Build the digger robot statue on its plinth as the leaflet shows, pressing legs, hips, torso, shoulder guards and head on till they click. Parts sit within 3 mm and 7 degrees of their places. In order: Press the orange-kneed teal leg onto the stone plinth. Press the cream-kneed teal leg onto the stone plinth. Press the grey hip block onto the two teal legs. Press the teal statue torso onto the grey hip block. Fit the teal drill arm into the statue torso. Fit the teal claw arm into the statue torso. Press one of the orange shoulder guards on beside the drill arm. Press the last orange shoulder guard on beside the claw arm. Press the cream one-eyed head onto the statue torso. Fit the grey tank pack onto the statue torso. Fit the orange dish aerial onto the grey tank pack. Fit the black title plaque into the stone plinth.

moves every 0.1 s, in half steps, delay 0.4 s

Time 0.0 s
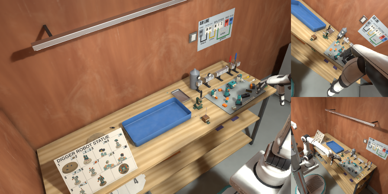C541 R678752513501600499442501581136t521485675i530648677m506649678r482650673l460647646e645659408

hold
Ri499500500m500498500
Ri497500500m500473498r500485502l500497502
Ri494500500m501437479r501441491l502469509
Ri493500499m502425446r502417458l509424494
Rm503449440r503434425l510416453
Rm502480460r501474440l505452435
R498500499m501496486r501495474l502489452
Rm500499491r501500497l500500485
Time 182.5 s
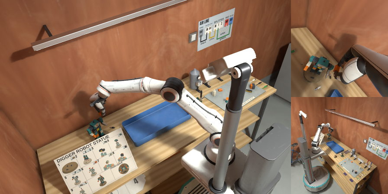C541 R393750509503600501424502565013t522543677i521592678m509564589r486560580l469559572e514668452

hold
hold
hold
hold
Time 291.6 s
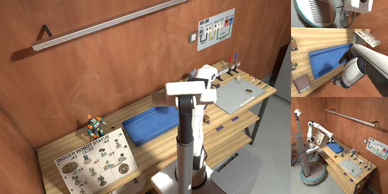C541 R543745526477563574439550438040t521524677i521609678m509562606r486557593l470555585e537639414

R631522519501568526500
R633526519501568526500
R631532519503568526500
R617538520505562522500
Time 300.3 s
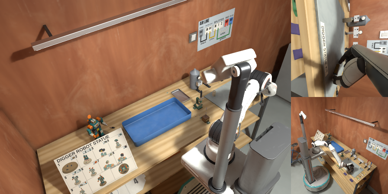C541 R683806593538569562415500552035t521527677i521606678m509562606r486557593l470555585e633690484

Rt501505500i500494500
R498498499t502503499i501496499
Rt502510498i501490498m500500497r500501497l501501497
Rt502516496i502484496m500499495r500500496l501501496
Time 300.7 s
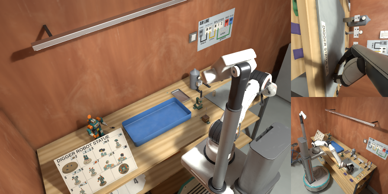C541 R683806593538568562415500552028t520533677i521601678m509562605r486557593l470555585e633690484

Rt502518496i502483496r500500496
Rt502518496i502482496m500500495r500500496l501501496
Rm500500495r500500496
R499486498m500500496r500501496l500501497
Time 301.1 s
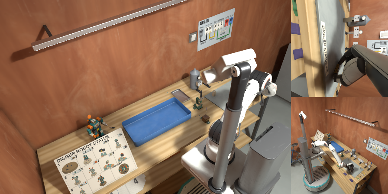C541 R683806593538568562415500552025t520534677i522599678m509562604r486557591l470556583e633690484

R497470497m500500496r500501496l500501497
R492444498m500500496r500501496l500501497
R481428494500496500500m500500496r499501496l500501497
R460412486500492500500m500501496l500501497
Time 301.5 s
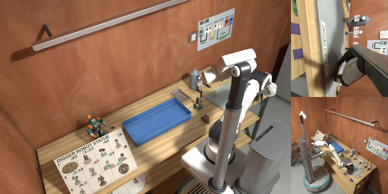C541 R683806593538568562415500552024t520535676i521598678m509561597r486557586l470557578e633690484

R436404477500488500500r499502498
R411404469500484500500
R394414464498482501500m500502499r500502499l500500499
R380424462498478501500
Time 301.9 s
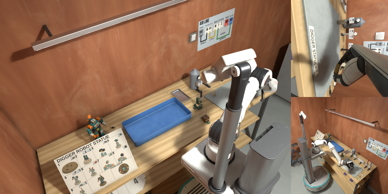C541 R680793592537568563414500551024t520535676i521598678m509561592r486558581l469559574e630683482

R376436461498478501500
R373446458498476501500
R369452457499476502500
R365458456499474504500
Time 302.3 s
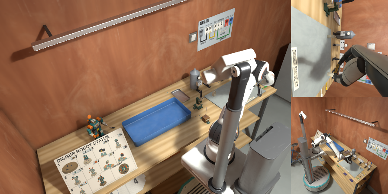C541 R660773586530568567409501540025t520535676i521598678m509564589r486560580l469559572e619664474

R365464456497474503500
R365468456498474501500
R363470455499474502500
R363474455499474504500
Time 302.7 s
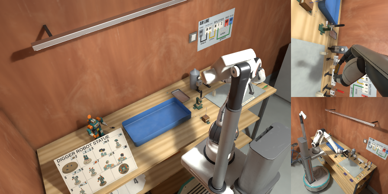C541 R631762577519567571403501525025t520535676i521598678m509564589r486561580l469559572e605651464

R363478455497474503500
R361480455498474501500
R361482455499474502500
R361484455499474504500
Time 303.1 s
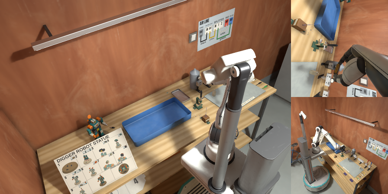C541 R602755567506568573400501507025t520535676i521598678m509564589r486561580l469559572e592643454

R361486455499474504500
R361490455499472504500
R361492455499472504500
R361494457499472504500
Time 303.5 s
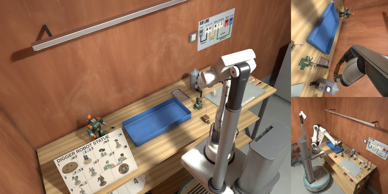C541 R571751558494568573401502490025t520535676i521598678m509564589r486561580l469559572e582639443

R361496455499474502500
R364498453499474504500
R362498453501472504500
R361502455501472504500
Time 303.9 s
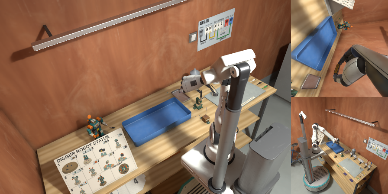C541 R541749548480569570404501472025t520535676i521598678m509564589r486561580l469559572e577638436

R361504455499474504500
R363506455499474504500
R361508455499474504500
R365512456499474504500
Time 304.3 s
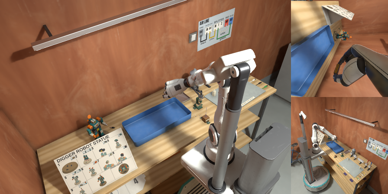C541 R510749539468569566411502455025t520535676i521598678m509564589r486561580l469559572e574638435

R364516453499472504500
R364520453499474504500
R365524456501476504500
R369532457501476504500
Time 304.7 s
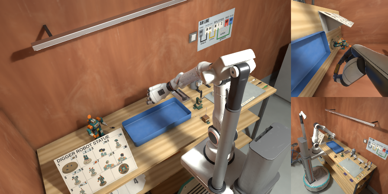C541 R480751529458569559420501440025t520535676i521598678m509564589r486561580l469559572e569639441

R371542456499476504500t501518496
R381562457499478504500
R393580460499482504500
R400586452501488504500
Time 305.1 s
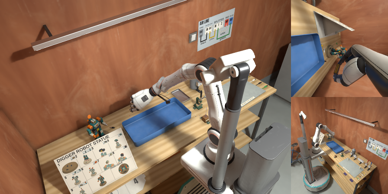C541 R450756520448569550431502427025t520535676i521598678m509564589r486561580l469559572e557643451

R402582442
R409574440
R422564448
R436552456
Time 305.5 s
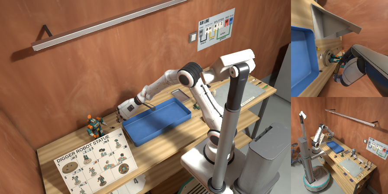C541 R424771511442570542442501418025t520535676i521598678m509564589r486561580l469559572e538653461

R451540467
R469524478
R483514487
R493504494
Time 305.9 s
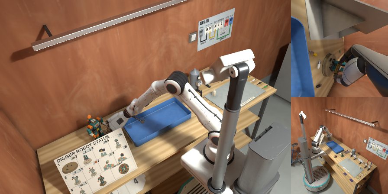C541 R404787499441569542443501418025t520535676i521598678m509564589r486561580l469559572e522665463

hold
hold
hold
hold
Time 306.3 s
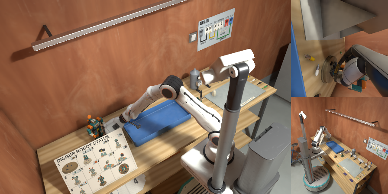C541 R398792495440569542443501418025t520535676i521598678m509564589r486561580l469559572e515671462

hold
R504498499
R506498500
hold
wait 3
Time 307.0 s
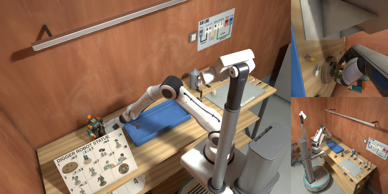C541 R398792495440568542443500418025t520535676i521598678m509564589r486561580l469559572e515671462

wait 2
R499502496
R496506493
R493512488
R490516485498500501500
R490518485
R491514489499498502500
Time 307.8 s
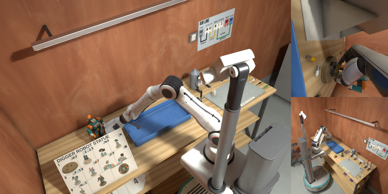C541 R398793495440568542443500418025t520535676i521598678m509564589r486561580l469559572e515671462

R495510490
R496506493
R499502496
R501498498
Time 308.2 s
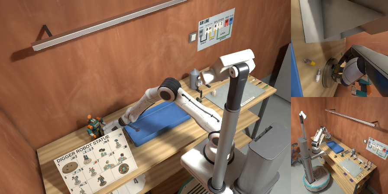C541 R395797492440569541443499418025t520535676i521598678m509564589r486561580l469559572e512674461

hold
hold
hold
hold
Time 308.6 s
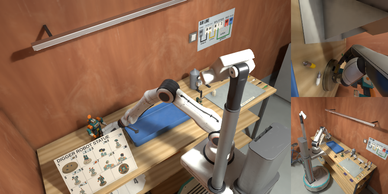C541 R394799491439568540444499417025t520535676i521598678m509564589r486561580l469559572e511676461

R502500501
hold
R502500501500502500500
R502500501
R502502499
R502504499
R502504499
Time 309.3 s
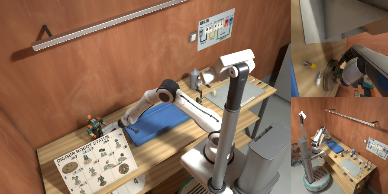C541 R394799491439568540444499417025t520535676i521598678m509564589r486561580l469559572e511676461

R502502501
R502502501
R502502499
R502502499
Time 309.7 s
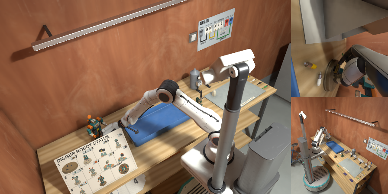C541 R394800491440568541443499418025t520535676i521598678m509564589r486561580l469559572e510676461

R502502499
R502502501
R502502501
R502502501
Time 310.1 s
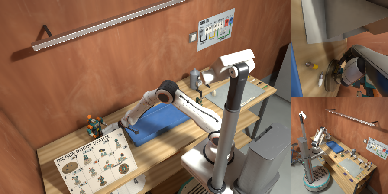C541 R394801491440568541443499418025t520535676i521598678m509564589r486561580l469559572e510677462

hold
R502498501
hold
hold
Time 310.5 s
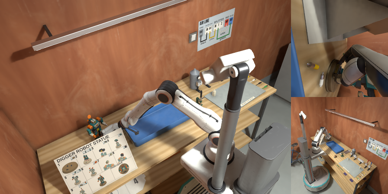C541 R393802491440568541443499418025t520535676i521598678m509564589r486561580l469559572e509678462

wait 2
R502498499
Rt501516497i502484496
Rt501507499i501493499
Rt501500500i500501500
Rt500499500
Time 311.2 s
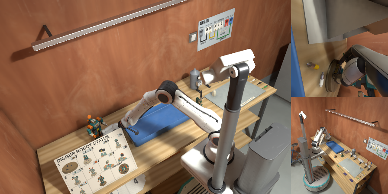C541 R393802491440568541443499418025t519535676i521598678m509564589r486561580l469559572e509678462

Rt500499500i500501500
Rt500498500i500502500
Rt500496500i500504500
Rt501492500i500508500m500498507r500500504l501498505
Rt502493500i500508500m500497510r500498506
Ri500504500m500498511r500497510l501498508
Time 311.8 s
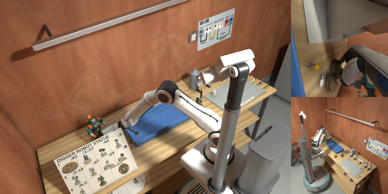C541 R393802491440568541443499418028t519533677i521600678m509564589r486561580l469559572e509678462

Rt503497500i501500500m500500508l500499505
Ri500498500m499501505r500499507l500500504
Rt503498500m499501503r500500503l501500502
R504496499i500499500m500500502r500500502l501500502
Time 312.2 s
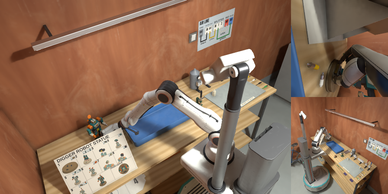C541 R393802491440568541443499418037t519527676i521608678m509562596r486560584l469557576e509678462

Rt503499501r500500501
R504494499t503500501l500499502
R504490499
R504482499
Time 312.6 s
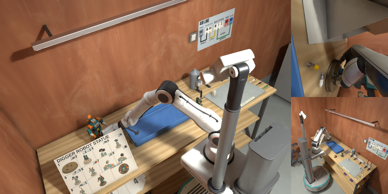C541 R393802491440568541443499418039t520525676i521608678m509562604r486557593l469557582e509678462

R506476500t500501500
R510474501t498501500l501500500
R515474506
R520468516
